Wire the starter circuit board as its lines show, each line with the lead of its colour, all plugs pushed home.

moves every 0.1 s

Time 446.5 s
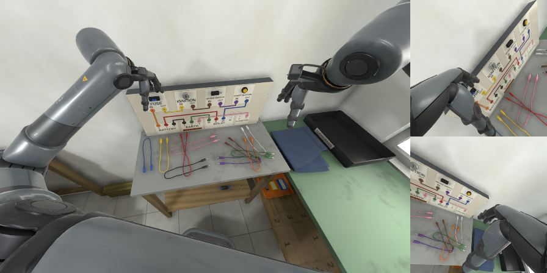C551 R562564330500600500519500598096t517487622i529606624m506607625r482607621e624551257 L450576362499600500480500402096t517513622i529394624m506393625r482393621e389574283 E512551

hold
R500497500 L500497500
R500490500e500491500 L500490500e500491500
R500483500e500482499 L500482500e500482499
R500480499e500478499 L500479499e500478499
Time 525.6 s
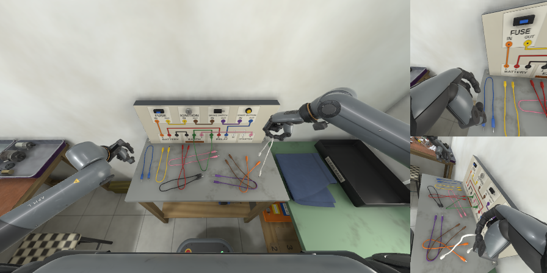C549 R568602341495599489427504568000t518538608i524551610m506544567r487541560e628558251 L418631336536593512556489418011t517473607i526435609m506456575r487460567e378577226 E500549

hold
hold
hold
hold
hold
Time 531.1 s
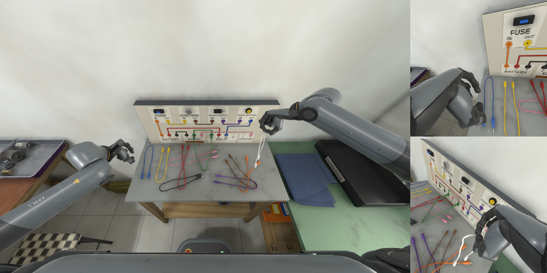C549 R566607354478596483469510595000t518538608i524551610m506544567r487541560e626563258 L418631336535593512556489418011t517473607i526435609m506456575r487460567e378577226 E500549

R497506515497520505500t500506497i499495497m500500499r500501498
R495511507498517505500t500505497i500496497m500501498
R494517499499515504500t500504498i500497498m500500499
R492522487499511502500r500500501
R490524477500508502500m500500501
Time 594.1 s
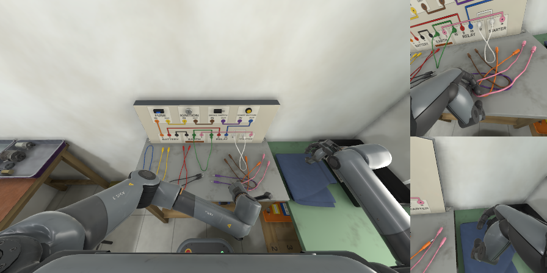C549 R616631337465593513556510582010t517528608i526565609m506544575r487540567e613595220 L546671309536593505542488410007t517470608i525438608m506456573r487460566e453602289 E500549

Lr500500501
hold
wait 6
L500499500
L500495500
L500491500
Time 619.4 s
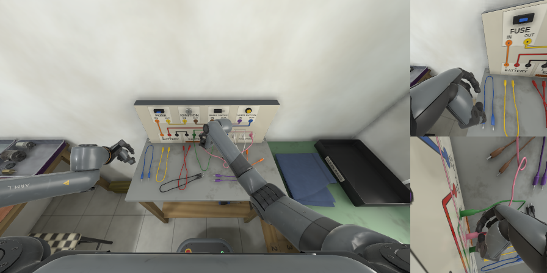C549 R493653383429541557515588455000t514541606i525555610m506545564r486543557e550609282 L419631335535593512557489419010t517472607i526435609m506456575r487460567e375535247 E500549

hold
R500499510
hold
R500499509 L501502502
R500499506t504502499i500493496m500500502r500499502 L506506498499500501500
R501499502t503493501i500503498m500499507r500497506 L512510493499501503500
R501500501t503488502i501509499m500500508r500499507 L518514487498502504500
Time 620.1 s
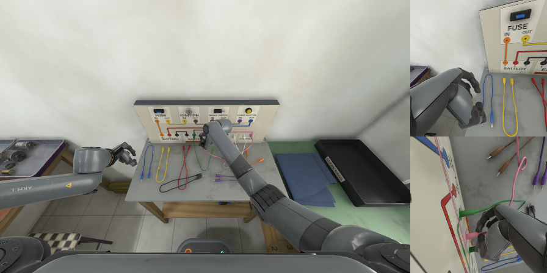C549 R493653382429541558514588456000t514539606i525556609m506544566r487542559e550610280 L421633333533594512557490418010t517472607i526435609m506456575r487460567e375536247 E500549

Rt503487503i501510500m500500507r500498507 L524518482498503504500
Rt503488502i501509501m500500507r500499505 L529522476498503506500
Rt501496500i500503500m500500506 L532524473498504507500e501524519
R500500499m500500505 L533524472498504507500e502527521
Ri500499500 L534525473498504507500e505535522
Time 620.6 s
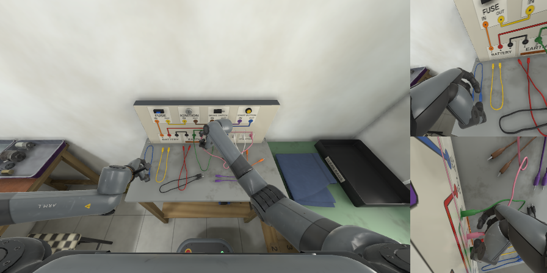C549 R493652382429540558515589456011t518527607i526566609m506544577r487540567e550610280 L436645320523597506553493415010t517472607i526435609m506456575r487460567e375548255 E500549

R502497498 L533526473497503507500
R504492496 L531526474498503506500
R507486494m500501500 L525526479499503505500
R510480492500499500500m500501499e510505495 L519526484499502504500
R516475489500497498500m500500498e515505495 L511523491499501502500
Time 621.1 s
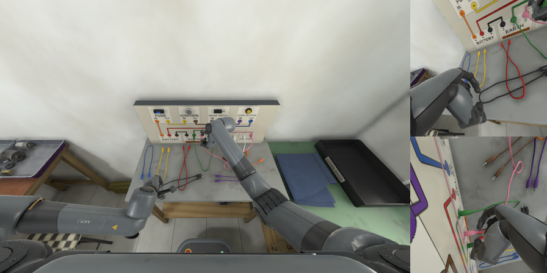C549 R496647380429540557515589456011t518527607i526565609m506544577r487540567e553611278 L451660308512599502549496413010t517472607i526435609m506456575r487460567e381569264 E500549

R524473486500495496500m500500498 L504518497
R534477482501489492500m500499498 L500510499
R542484479502482487500
R546490479503478483500
R548494479504475482500
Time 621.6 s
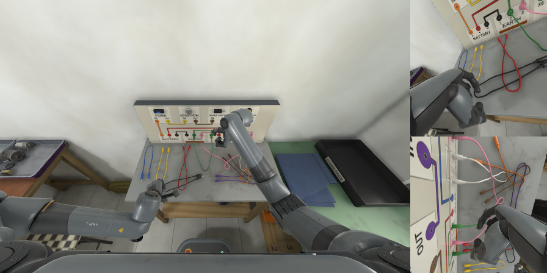C549 R516636369426553541542584466011t518527607i526565609m506544575r487540567e566613275 L452665307512599502548496413010t517472607i526435609m506456575r487460567e382573265 E500549

R548496479505474482500e542494493
R548495479507474482500e544492489
R549495479508474482500e543491484
R548495479508474482500e543490480
R547495479509475483500e542488476
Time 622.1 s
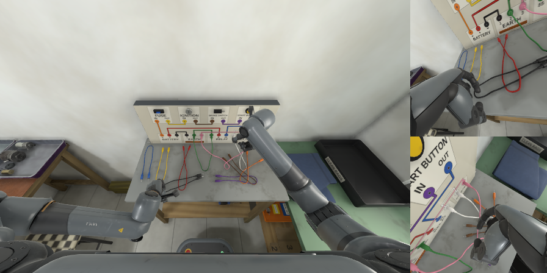C549 R543635356435574515576565507011t518527607i526565609m506544575r487540567e590608267 L452665307512599502548496413010t517472607i526435609m506456575r487460567e382573265 E500549

R547495480510475485500e542485469
R547495480511475486500e541482463
R547496479512475486500e539479458
R547495479513476486500e536475452
R547495480514476487500
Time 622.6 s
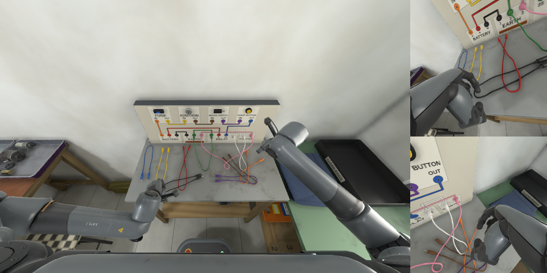C549 R570633345453588507575535556011t518527607i526565609m506544575r487540567e612598246 L452665307512599502548496413010t517472607i526435609m506456575r487460567e382573265 E500549

R541496482513478489500
R534497484511482492500 L500500500
R526497488509487494500
R519498492506490496500
R510499497503495498500
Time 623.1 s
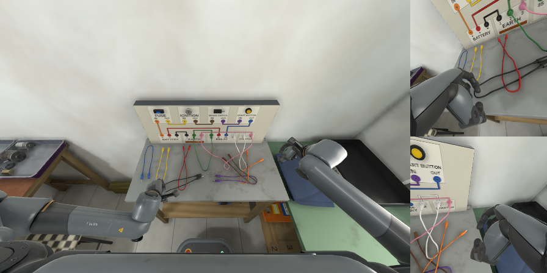C549 R588631338464593512556512582011t518527607i526565609m506544575r487540567e620586225 L452665307512599502548496413010t517472607i526435609m506456575r487460567e382573265 E500549

R503500499501499499500
hold
hold
L498503502t500498500i500502500
L495507505500501500500t500499500i500501500
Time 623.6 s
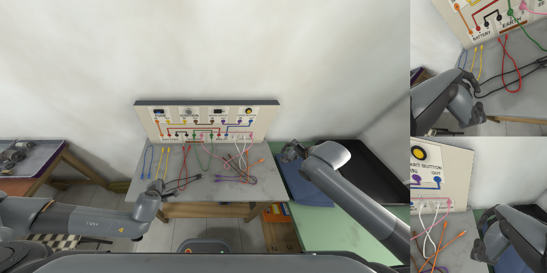C549 R589631337465593512556510582011t518527607i526565609m506544575r487540567e620586224 L452666307512599502548496413010t517472607i526436609m506456575r487460567e382573265 E500549

L492514507t501496499i500503499m500500498r500500498
L491519509500501500500t500499500i500501500m500500501r500500501
L494516506t500499500i500502500m500500499r500500499
L498510501i500501501m500500501r500500501
R500500500 L500506499i500501500e502502503
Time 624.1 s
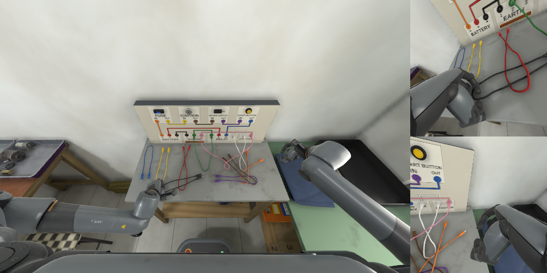C549 R589631337465593512556510582011t518527607i526565609m506544575r487540567e620586224 L449673310512599501547495412006t517470607i525438609m506456574r487460566e383575265 E500549

L500503500t500498499i500503499m500500499r500500499
L500502500t500501500i500500501m500500501r500500501
L500502499500500500500t500498500i500502500m500500499r500500499
Lt501496499i500504499m500500497r500500497
Lt500499500i500498501m500500501r500500501
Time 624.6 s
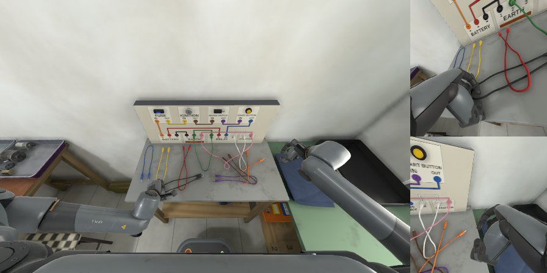C549 R588631337465593512556510582011t518527607i526565609m506544575r487540567e620586224 L448674310512599502547496412003t518468607i525441608m506456573r487460565e383575266 E500549

Lt500499501i500500502m500500502r500500501
Lt500497501i500503502
L500502500
Lt500496500i500504500
Lt499496500i499504500
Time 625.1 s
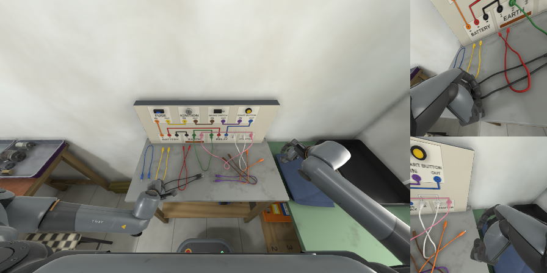C549 R588631337465593512556510582011t518527607i526565609m506544575r487540567e620586224 L448674311512599502547497412000t518464607i525445608m506456575r487460566e383575266 E500549

Li499504501
Lt500497501i500504501
Lt500497500i500504500
Lt500496500i500505499
Lt500499499i500502499m500500499
Lt501496498i500504498m500500498r500500499
Lt501493497i500506496m500500497r500500497
Lm500500497
